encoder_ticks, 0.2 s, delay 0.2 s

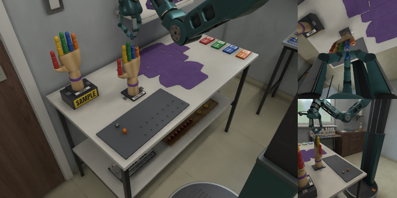R joints 9 41 82 29 -93 141, 619 -29 329, 0 0 -100, -77 -64 0, 10, tips 0 -12 151, 12 7 151, -12 7 151. Torso joints 805. Base. Camera -147 542 790, 57 -49 -66, -66 -75 -1
2147,2518,2977,2376,987,3654,10,0,-12,151,12,7,151,-12,7,151,805,0,0,2048

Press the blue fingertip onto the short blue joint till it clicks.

2145,2509,2964,2375,1008,3644,17,0,10,137,-17,-10,128,17,-10,129,805,0,0,2048
